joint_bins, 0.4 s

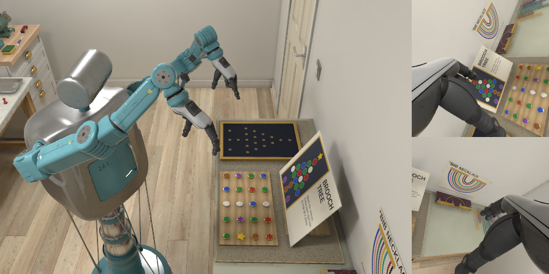R joints 122 -16 -54 37 54 -106 46, 504 57 621, 0 0 -100, 100 0 0, 96, tips 15 -12 123, 21 106 124, 4 106 125. L joints -38 90 90 115 96 -102 26, 327 436 515, 0 0 -100, -100 0 0, 72, tips 15 12 123, 16 -105 124, 6 -44 74. Torso joints 456. Base. Camera 1060 -609 1386, -47 59 -65, 79 61 -3

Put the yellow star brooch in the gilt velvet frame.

127 129 128 131 128 127 129 255 128 128 128 128 128 128 128 128 128 128 128 128 129 128 127 129 191 128 128 128 128 128 128 128 128 128 128 132 196 91
